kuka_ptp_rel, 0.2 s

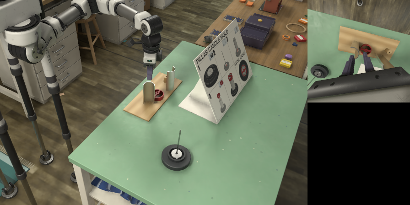R joints -93 98 83 111 80 94 133, 607 276 157, -1 0 -100, -47 88 0, 26. Torso joints 678. Camera 1141 -587 935, -37 63 -68, 84 53 3

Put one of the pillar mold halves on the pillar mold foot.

PTP_REL {A1 -0.18, A2 -0.90, A3 1.30, A4 0.61, A5 1.47, A6 -1.12, A7 -0.43}
